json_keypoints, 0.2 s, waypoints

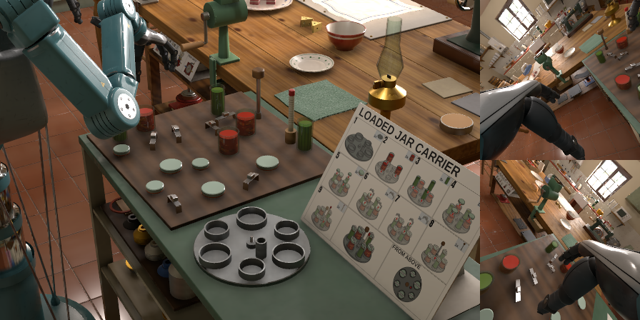R 433 -137 228, 0 0 -100, 100 5 0, 89, tips 15 -5 124, 21 98 126, 4 100 125. L 369 184 283, 0 0 -100, -100 0 0, 96, tips 15 12 123, 21 -106 124, 4 -106 125. Base. Camera -605 -1576 1036, 58 63 -52, 73 -68 -1
{"right": {"points": [433.0, -137.0, 348.4, 378.5, -139.6, 228.4, 487.3, -134.6, 228.3], "thumb": [15.2, -5.2, 124.4], "index": [21.1, 97.8, 125.6], "middle": [4.1, 99.5, 125.3]}, "left": {"points": [368.5, 184.3, 403.3, 310.6, 184.0, 283.2, 426.6, 184.0, 283.3], "thumb": [15.2, 12.0, 123.1], "index": [21.2, -105.7, 124.2], "middle": [4.1, -106.2, 125.3]}, "base": [0.0, 0.0, 0.000]}

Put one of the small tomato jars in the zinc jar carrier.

{"right": {"points": [436.8, -124.6, 332.5, 391.1, -129.4, 212.6, 482.2, -120.0, 212.4], "thumb": [15.3, 6.5, 124.8], "index": [21.1, 89.6, 126.0], "middle": [4.1, 91.8, 125.3]}, "left": {"points": [368.9, 186.2, 402.2, 310.9, 186.2, 282.2, 426.9, 186.3, 282.2]}}
